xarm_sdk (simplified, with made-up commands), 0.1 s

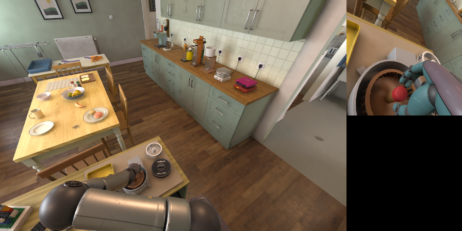R 511 126 885, -1 1 -100, 92 -40 -1, 40, tips 15 19 124, 24 74 125, 6 75 125, -10 40 66, -21 39 59. Base. Camera 16 114 1765, 66 -38 -65, -49 -87 0
arm.set_servo_cartesian([511.2, 126.4, 885.0, -179.6, -0.2, 66.5])
arm.set_gripper_position(358)
arm.move_thumb(14.9, 19.2, 124.5)
arm.move_index(23.9, 74.4, 125.5)
arm.move_middle(5.8, 74.9, 125.4)
arm.move_ring(-10.0, 40.2, 66.0)
arm.move_little(-21.0, 39.4, 59.1)
base.move(0.0, 0.0, 0.0)

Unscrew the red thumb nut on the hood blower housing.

arm.set_servo_cartesian([511.6, 129.2, 884.6, -180.0, 0.1, 34.0])
arm.move_thumb(14.7, 18.7, 124.5)
arm.move_index(23.9, 74.3, 125.5)
arm.move_middle(5.8, 74.7, 125.3)
arm.move_ring(-10.0, 40.2, 66.1)
arm.move_little(-21.5, 39.4, 58.6)
base.move(0.0, -0.1, 0.0)
